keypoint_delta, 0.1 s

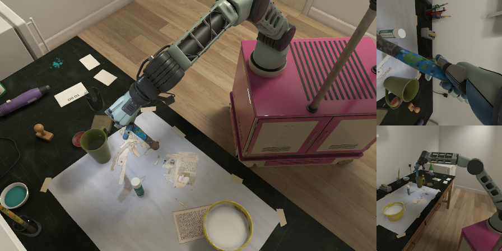R -213 684 456, -61 72 33, -41 7 -91, 0, tips 54 81 66, 18 36 62, 5 35 47, -11 37 45, -25 38 45. Camera 960, 0 85 53, 100 0 0

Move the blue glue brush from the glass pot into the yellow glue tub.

R533501468506514483507512482t500499501i500501497m500501498r500501499l500500499
